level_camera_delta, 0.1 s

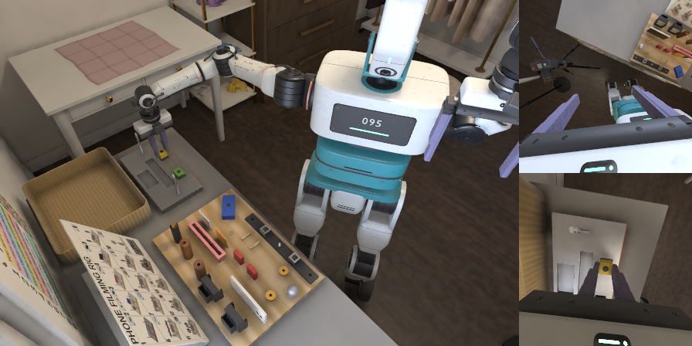R -390 996 1006, 0 100 0, 77 0 64, 29. L 398 516 490, 0 100 0, -95 0 32, 128. Base. Camera 1052, -1 75 67, 100 1 0

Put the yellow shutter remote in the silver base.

R501502500500500500495 B500500500
